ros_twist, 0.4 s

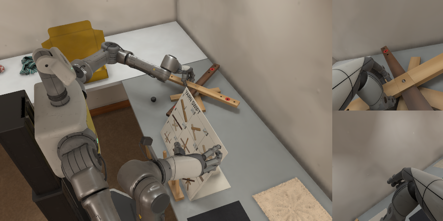R 422 -369 456, 53 73 -43, 81 -59 0, 104, tips 9 -10 133, 25 112 135, 7 113 135, -11 113 131. L 703 370 73, 12 -10 -99, -81 -59 -4, 34, tips 14 -24 134, 25 -73 135, 6 -74 135, -11 -74 131. Base. Camera 193 -866 1125, 20 70 -69, 94 -33 -6

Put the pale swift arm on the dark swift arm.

right_twist: {linear: {x: 0.000, y: 0.000, z: 0.000}, angular: {x: 0.00, y: 0.00, z: 0.00}}
right_gripper: {position: 0.104}
right_thumb: {thumb_x: 0.000, thumb_y: 0.000, thumb_z: 0.000}
right_index: {index_x: 0.000, index_y: 0.000, index_z: 0.000}
right_middle: {middle_x: 0.000, middle_y: 0.000, middle_z: 0.000}
right_ring: {ring_x: 0.000, ring_y: 0.000, ring_z: 0.000}
left_twist: {linear: {x: -0.008, y: -0.004, z: -0.003}, angular: {x: 0.00, y: 0.00, z: 0.00}}
left_gripper: {position: 0.019}
left_thumb: {thumb_x: 0.000, thumb_y: 0.000, thumb_z: 0.000}
left_index: {index_x: 0.000, index_y: 0.000, index_z: 0.000}
left_middle: {middle_x: 0.000, middle_y: 0.000, middle_z: 0.000}
left_ring: {ring_x: 0.000, ring_y: 0.000, ring_z: 0.000}
cmd_vel: {linear: {x: 0.000, y: 0.000}, angular: {z: 0.000}}
